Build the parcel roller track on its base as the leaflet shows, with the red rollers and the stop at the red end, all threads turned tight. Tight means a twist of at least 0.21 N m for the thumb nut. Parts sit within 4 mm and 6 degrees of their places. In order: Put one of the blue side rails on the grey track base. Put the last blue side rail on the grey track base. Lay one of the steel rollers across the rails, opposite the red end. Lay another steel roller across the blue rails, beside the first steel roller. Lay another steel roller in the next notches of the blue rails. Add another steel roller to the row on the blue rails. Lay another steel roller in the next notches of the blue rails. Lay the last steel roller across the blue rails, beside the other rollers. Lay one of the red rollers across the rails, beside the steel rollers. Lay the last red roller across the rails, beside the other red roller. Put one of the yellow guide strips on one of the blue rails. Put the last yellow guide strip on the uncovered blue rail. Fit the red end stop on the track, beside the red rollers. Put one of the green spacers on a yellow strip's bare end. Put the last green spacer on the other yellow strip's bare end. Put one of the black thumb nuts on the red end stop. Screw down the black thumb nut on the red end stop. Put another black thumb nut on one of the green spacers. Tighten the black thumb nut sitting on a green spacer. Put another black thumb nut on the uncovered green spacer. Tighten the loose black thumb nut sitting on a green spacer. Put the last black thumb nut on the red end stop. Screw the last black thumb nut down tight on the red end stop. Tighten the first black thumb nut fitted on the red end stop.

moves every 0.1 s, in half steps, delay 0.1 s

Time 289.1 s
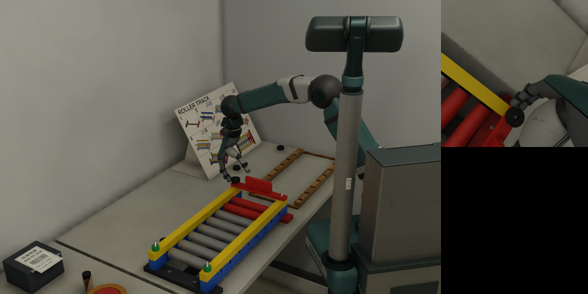C525 R516705648547580463437560550077t515502625i524593625m507595625e577618601

R493500523
R443502495i499496501m500499500
R451502455
R493500430
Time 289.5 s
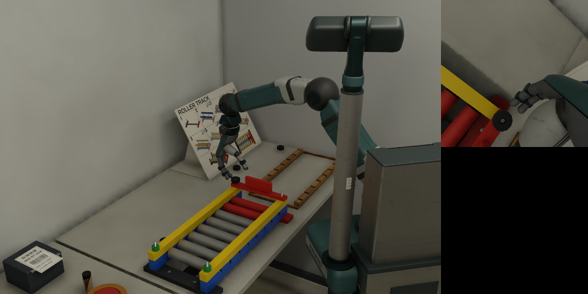C525 R512705650547580463437560550075t515502625i524592626m506591625e575621604

R524496472
R533500529
R542504555
R543500549
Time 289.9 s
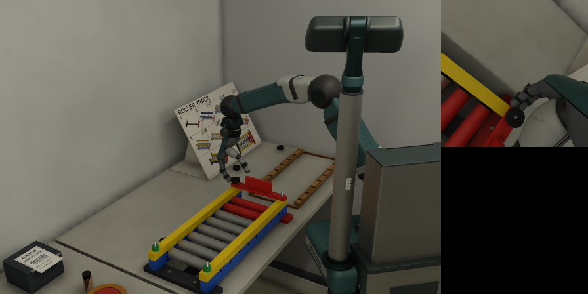C525 R516705648547580463437560550077t515502625i524592626m508595625e577618601

R495500524i499497500
R442502497i499496500
R451502455
R495500431
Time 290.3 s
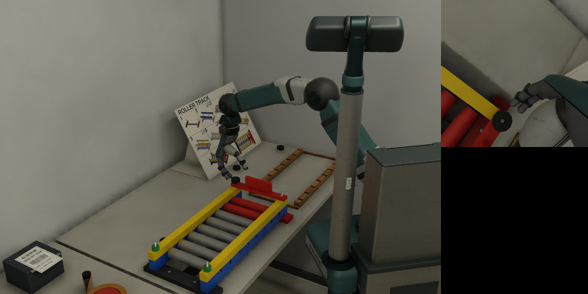C525 R512705650547580463437560550075t515502625i524591625m506592625e575621604

R524496472i500501500
R533500529
R542504555
R543500549
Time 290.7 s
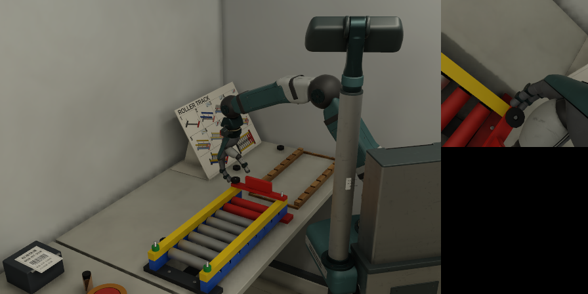C525 R516705648547580463437560550077t515502625i524592625m507595625e577618601

R493500523
R443502495i499495501
R452502455i500498500
R495500431
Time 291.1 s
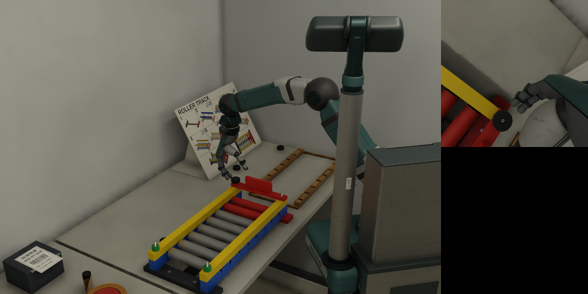C525 R512705650547580463437560550075t515502625i524592626m506592625e575621604

R523496471i500501500
R531500528i500501500
R542502555
R545500550
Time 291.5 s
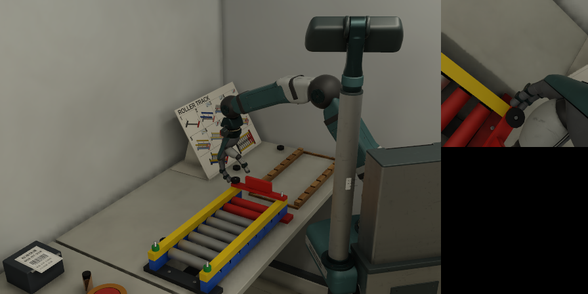C525 R516705648547580463437560550077t515502625i524592625m508595625e577618601

R493500523
R442502497i499495501
R451502455i500498500
R495500431
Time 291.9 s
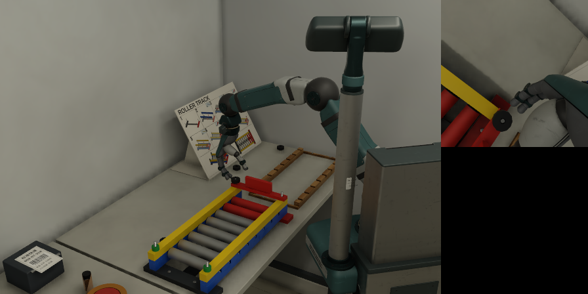C525 R512705650547580463437560550075t515502625i524591626m506592625e575621604

R524496472i500501500
R533500529i500501500
R541502555
R543500549
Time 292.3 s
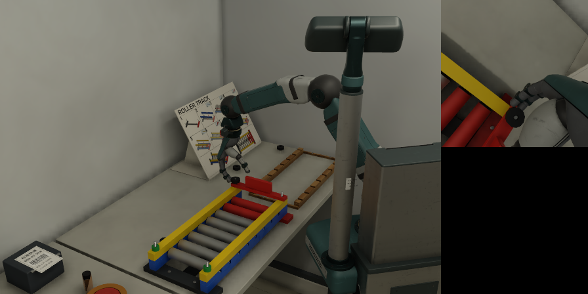C525 R516705648547580463437560550077t515502625i524593625m508595625e577618601

R493500523
R442502497i499495501
R452502455i500498500
R495500431i500499500
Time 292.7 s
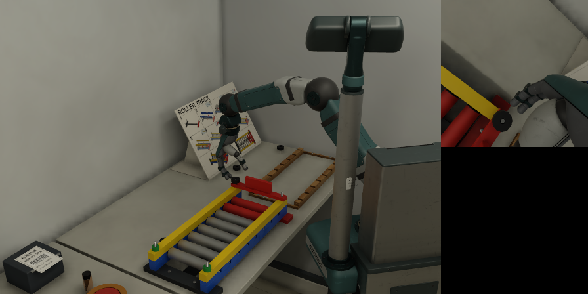C525 R512705650547580463437560550075t515502625i524591626m506592625e575621604

R524496472i500501500
R533500529i500501500
R541502555
R543500549
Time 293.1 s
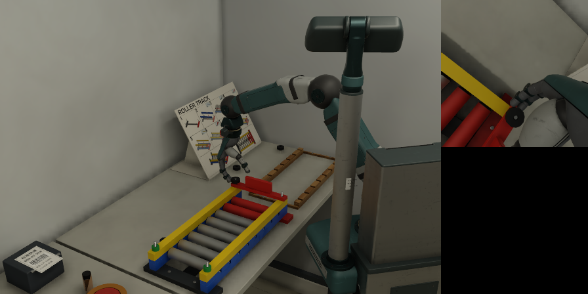C525 R516705648547580463437560550077t515502625i524592625m508595625e577618601

R493500523
R443502495i499495501
R452502455i500499500
R495500431
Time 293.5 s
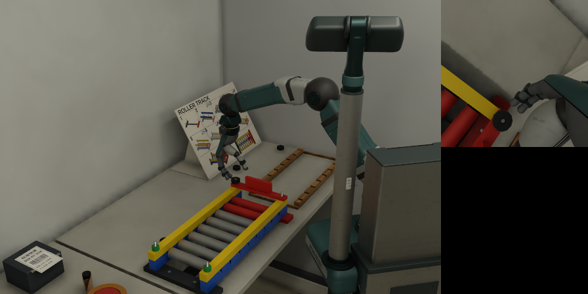C525 R512705650547580463437560550075t515502625i524591626m506592625e575621604

R523496471
R531498528
R542502555
R545502550
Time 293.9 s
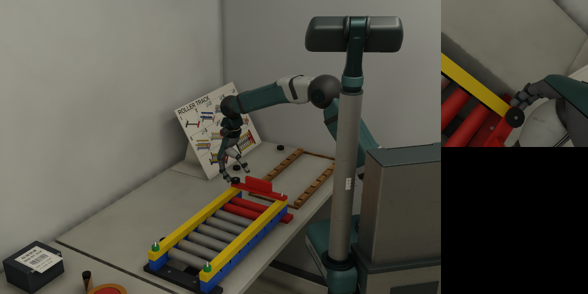C525 R516705648547580463437560550077t515502625i524592625m508595625e577618601

R493500523
R442502497i498495501
R452502455i499498500
R495500431
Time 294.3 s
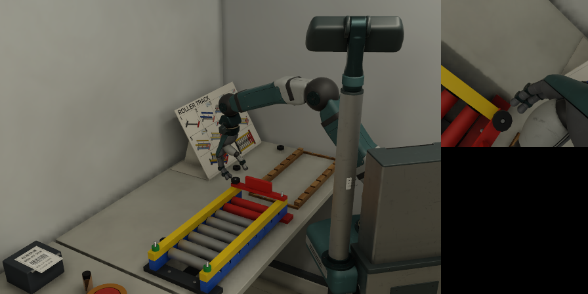C525 R512705650547580463437560550075t515502625i524592625m506592625e575621604

R524496472
R532500531i500501500
R541502555
R543500549
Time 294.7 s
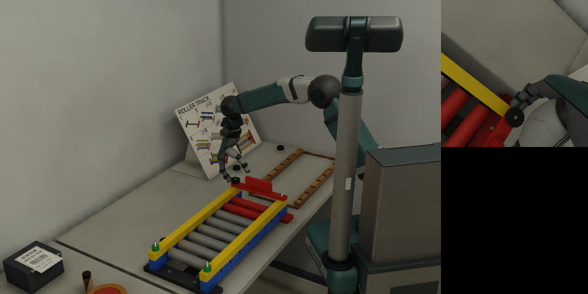C525 R516705648547580463437560550077t515502625i524592625m508595625e577618601

R495500524
R444502498i499495501
R451502455i500499500
R493500430
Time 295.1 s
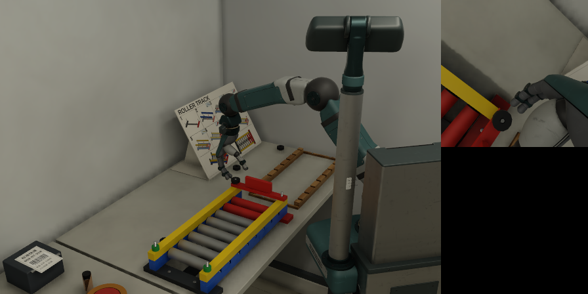C525 R512705650547580463437560550075t515502625i524591625m506592625e575621604

R524496472
R533498529
R542502555
R545500550
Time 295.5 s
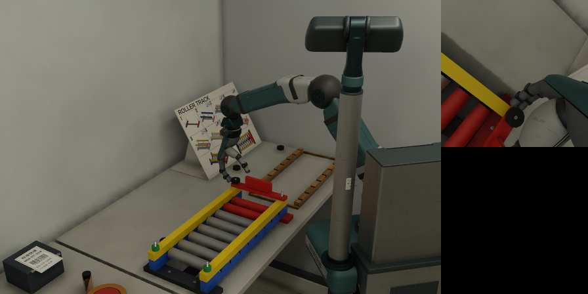C525 R516705648547580463437560550077t515502625i524592625m508595625e577618601

R499500522
R449502496i499495501
R451502490i500498501
R484500497i500499500
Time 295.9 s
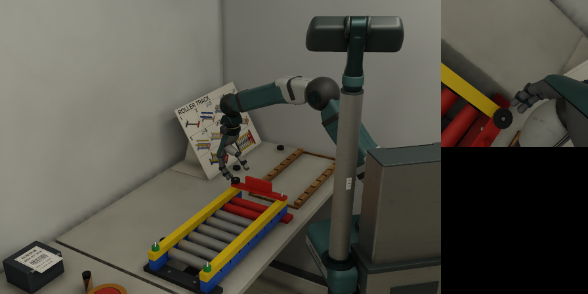C525 R513705651547580463437560550075t515502625i524591625m506592625e575620604

Ri500501500
hold
R499498502t500505500i500495500m500494500
R503490512501502503500t500511500i500489500m500488500
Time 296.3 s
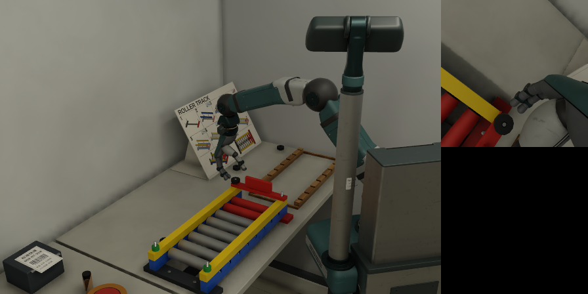C525 R512705651547580463437560550075t515502625i524592626m506591625e574621604

R504488529504506506500t500511500i500489500m500488500
R506498554510510511500t500510500i500489500m500488500
R508512577515514516500t500509500i500495500m500495500
R509522588516516518500t500502500i500495500m500496500
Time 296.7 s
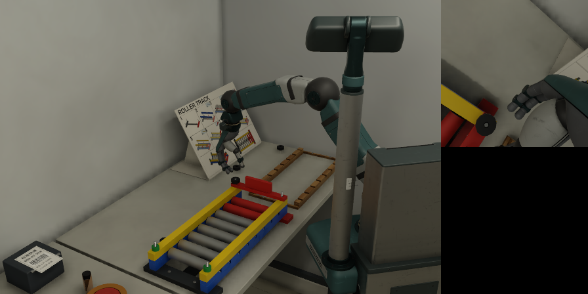C525 R513704660540585465437553556049t515514625i524578626m506577626e575621606

R509526593517516519500t500503500i500497500
R511526594520514518500t500500499i500499500
R510526596522514519500t500506499i500497499m500496499
R510528596522514519500t500502500i500498500m500498500
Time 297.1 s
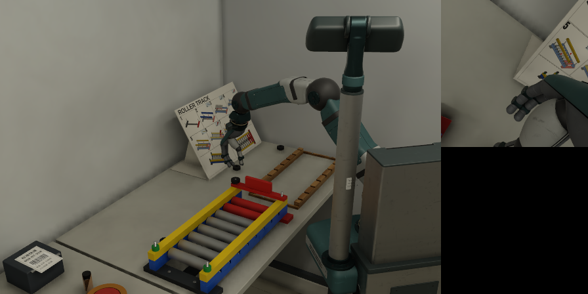C525 R515710680524593473438536570043t515517624i524575626m506575625e578624612

R510530596523512517500t500507499i500496499m500496499
R511532594521512517500t500499500i500501500m500502500
R512532592521512517500t500499500i500501500
R509532588521510517500
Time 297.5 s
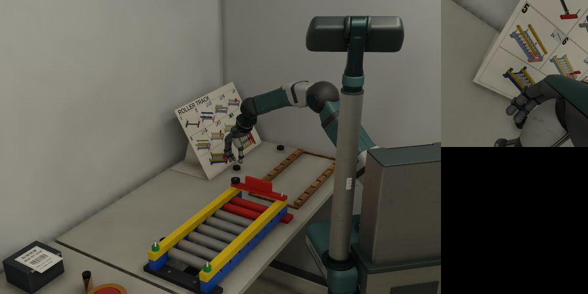C525 R516717701510599486442517580036t515521624i524573625m506573625e579629619

R509532579520510514500
R508530563515508511500
R505528542512504508500
R503516521
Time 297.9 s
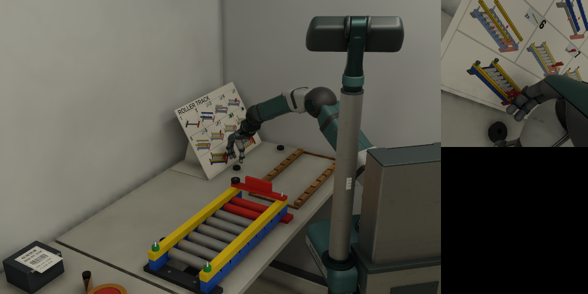C525 R517724717501600498447502585040t515520624i524574625m506575625e579635626

hold
hold
hold
R500520500
R498538499
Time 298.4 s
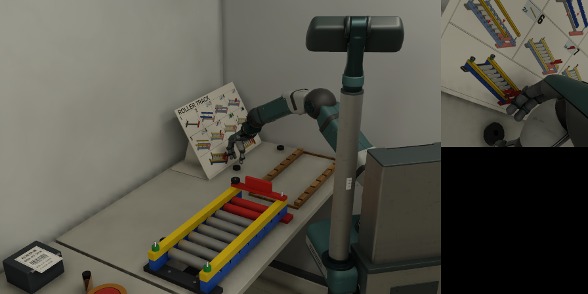C525 R518725719500600500447500585040t515520624i524574625m506575625e579637628

R498542499
R500532500
R501518498
hold
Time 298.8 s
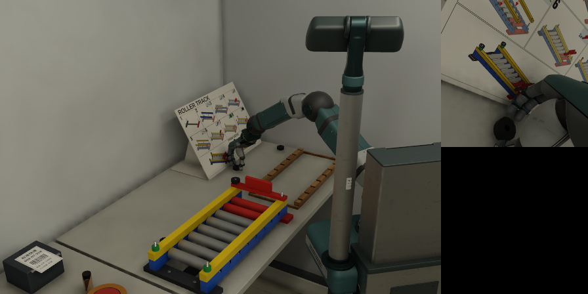C525 R517733719500600500447500585040t515520624i524574625m506575625e578640630

R500500500
hold
Rt500505500i500495500m500496500
hold
Rm500496500
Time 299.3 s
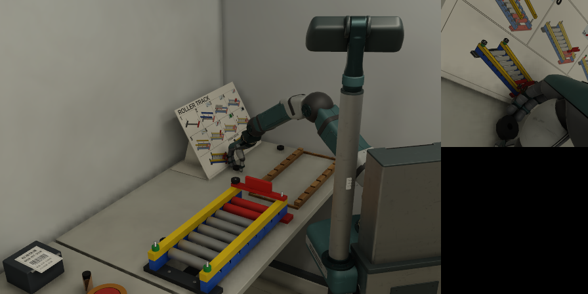C525 R517734719500600500447500585038t515520624i524573625m506574625e578640630

Rt500503500i500495500m500496500
Rt500503500m500496500
Rt500503500i500496500m500496500
Rt500499500i500501500m500496500
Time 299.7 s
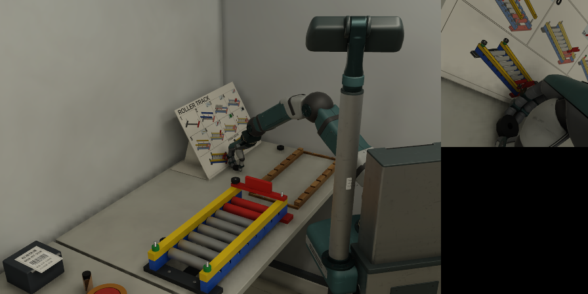C525 R517734719500600500447500585028t515525624i524567625m506568625e578640630

Ri500501500m500496500
Rm500498500
Rt500507499i499496499
Rt501511498i499494499m500499499
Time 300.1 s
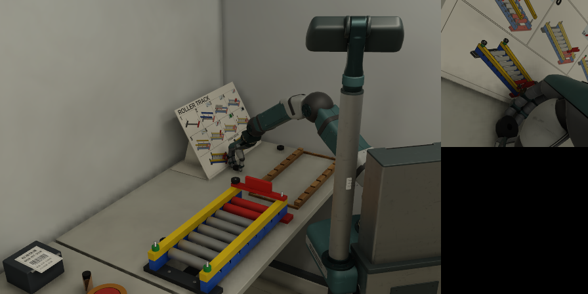C525 R517734719500600500447500585028t515523624i524568625m506565625e578640630

Rt500509498i499496499
R500496500t500508498i500496499m500497498
R500476500t500509498i500494498m500496498
R499452497
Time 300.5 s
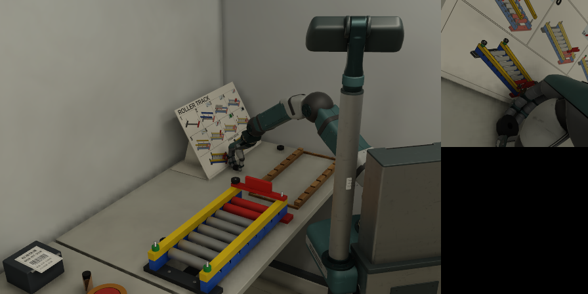C525 R517733719500600500447500585025t515526624i524567625m506566625e578640630

R499430488t501510498i499494499
R497414479500498500500i499495499m500496499
R495412458500496500500
R493418439500492500500
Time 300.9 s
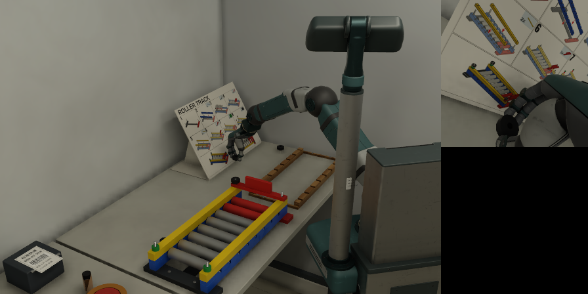C525 R517719716500600500446500584024t515527624i524566625m506565624e580633625

R489436420500490500500t501511498i499494499
R485456405498488499500t501512497i499493498m500495498
R484476397498488499500t502514497i499492498m500494498
R483490395498486499500
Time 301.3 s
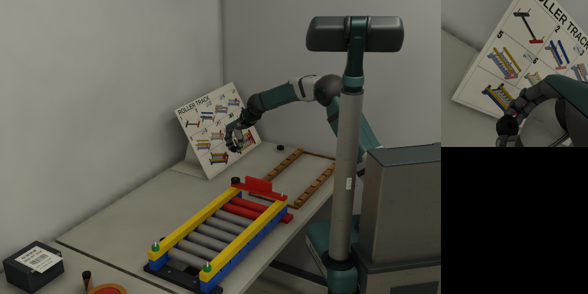C525 R515705700500600501440499580024t515527624i524566625m506565625e584620612

R484496393498486499500t502515496i499491498m500493498
R484498393498484499500t501515496
R482500392500484500500
R482500392500484500500
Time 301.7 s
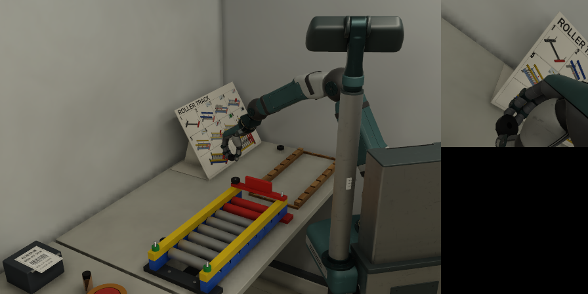C525 R511703677500600501432499573023t516527624i524566625m507565625e588612599

R481500391498482499500
R481500391498482499500
R481500391498480499500
R481498391498480499500
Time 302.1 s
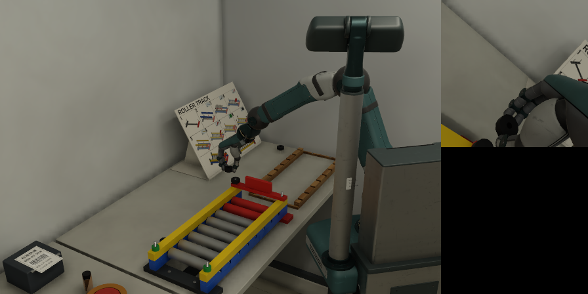C525 R508703653500600501423499563023t515527624i525566625m507565625e592608589

R481498389498480499500
R481500389500478500500
R481500389500476500500
R481498389498476499500
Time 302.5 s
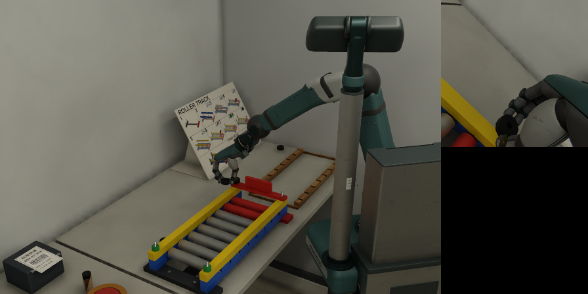C525 R504703630500600501413499550023t515527624i525566625m507565625e596605581

R481498389498476499500
R480500387497476501500
R480500387497476501500
R482498388498474499500
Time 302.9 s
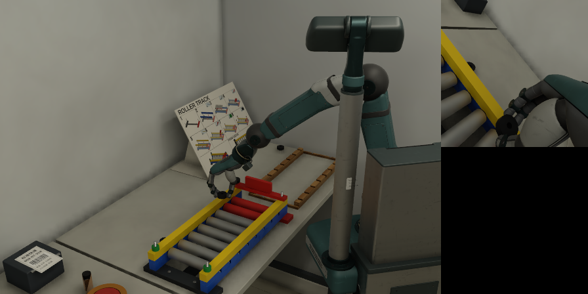C525 R501703607500600501406500534023t515527624i525566625m507565625e600604575

R482498388500474500500
R482500388499474502500
R482500388498474499500
R481500385498474499500
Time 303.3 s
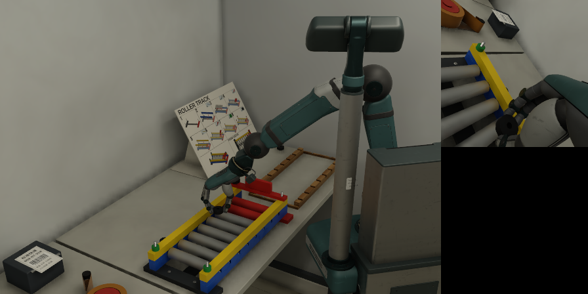C525 R497703584499600501401499515023t515527624i525566625m507565625e601603572

R483500386497476501500
R484498389497476501500
R482500392500476500500t503514496i498490497m499496498
R482502397500478500500
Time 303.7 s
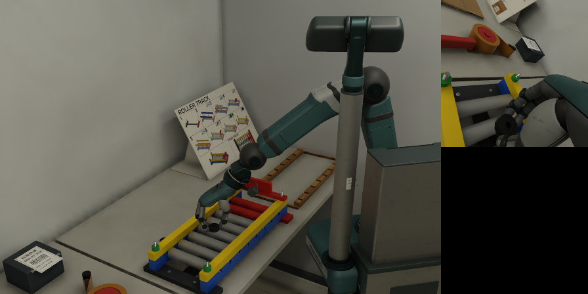C525 R494703561500600500400500496022t515528624i525566625m507563625e598604569

R486504403498480499500
R489506411497482501500
R490510427499486502500
R492512447500490500500
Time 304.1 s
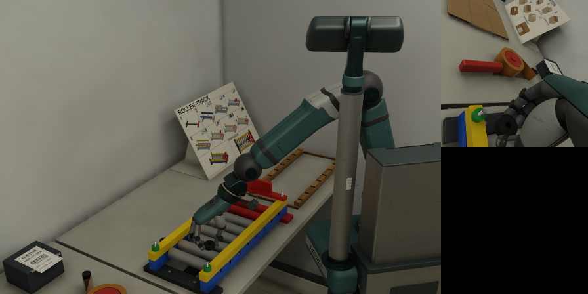C525 R491704541500600500402500480022t515528624i524566625m506563624e592605565

R497510470
hold
R502500496499500502500
hold
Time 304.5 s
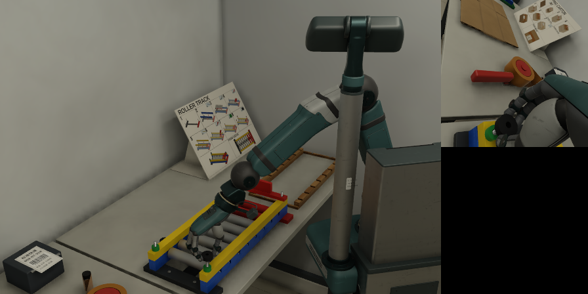C525 R489706534500600500403500476022t516528624i524566625m506563624e589606563

hold
R500500500497504501500
R499502502495508502500
R501504503494508504500
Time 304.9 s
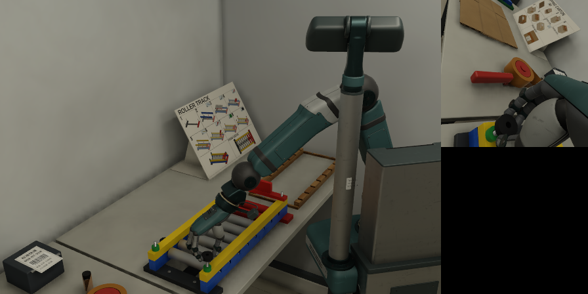C525 R490706534499600499403499477022t516528624i524566625m506563624e589606563

R501504503495508502500
R501506503
R499510502497502501500
R500512500
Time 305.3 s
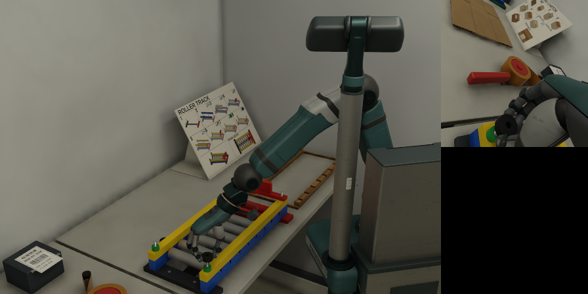C525 R490707535498600495402497482022t516528624i524566625m506563624e590606563

R502510501500500500500
R500506500
R500502500m500497499
hold
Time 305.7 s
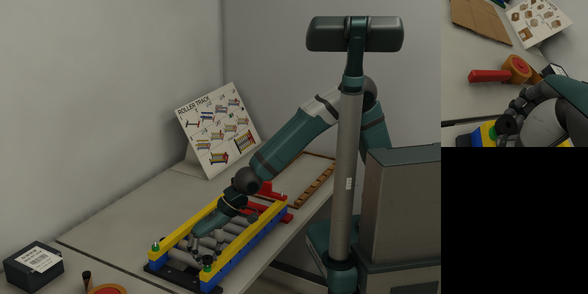C525 R489709535498600495402497482022t516528624i524566625m506563624e588607563

hold
R502502501497502501500
R501506503496506500500
R501508503
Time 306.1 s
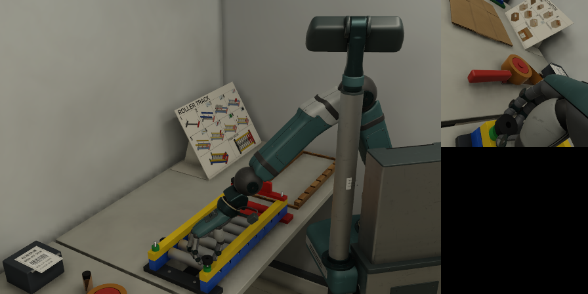C525 R489709535497600494402496483022t515528624i524566625m506563624e589607563

R500506500
hold
hold
hold
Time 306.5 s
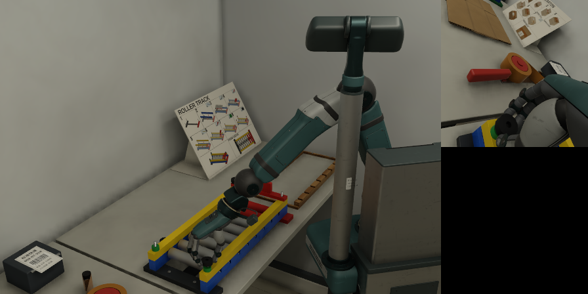C525 R489710535497600493401496485023t515527624i524567626m506564625e588607563

Rt501507499i499494499m500498500
Rt500501500i500500501m500499500
Rt500498500i500502500m500502500
R500502500t500496500i500504500m500504500
Rt500492500i500508499m500509500
Rt500492500m500509500
Rt500495500i499504499
hold
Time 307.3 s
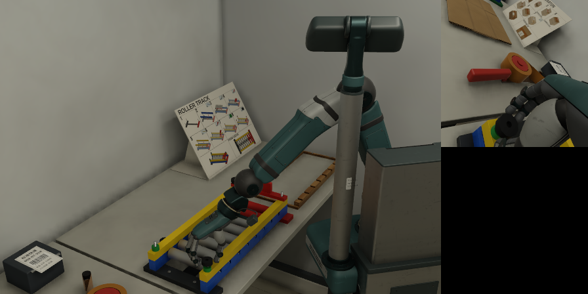C525 R489711535497600493401496485037t515521624i524574626m506572625e588607563

R501498498502498501500i500499500
R502498496505492498500
R500498496508488497500
R500500496510488498500
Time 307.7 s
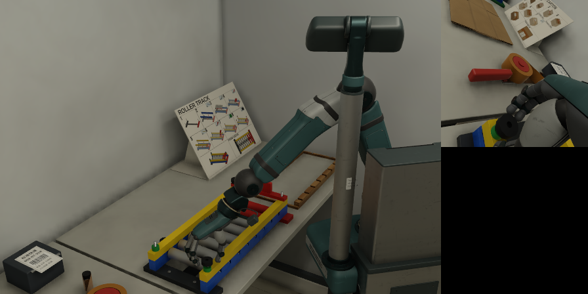C525 R490710534498600495402497482041t515519624i524575625m506575625e588607563

R498500481505490498500
R493500459497496496500
R503500461
R531500486
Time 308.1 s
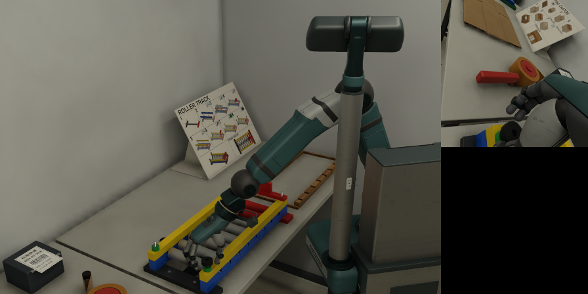C525 R489711530500600498403500476041t515519624i524574625m506575625e586608561

R535498530502500501500
R503498572510500502500
R473502571513500502500m500497500
R457502535m500495500
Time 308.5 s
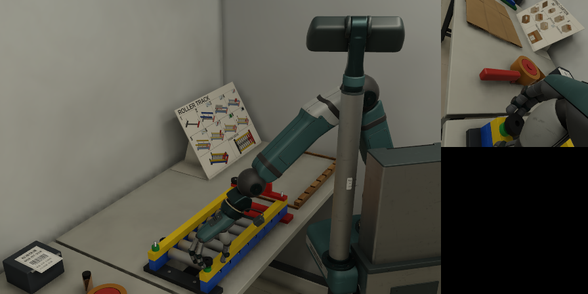C525 R492710535499600500403499475044t515519624i525577626m506579625e589606563

R465500481498500499500i498496499
R495500431490500498500i499499500
R528500431487500498500
R546500469t504504500m500501500
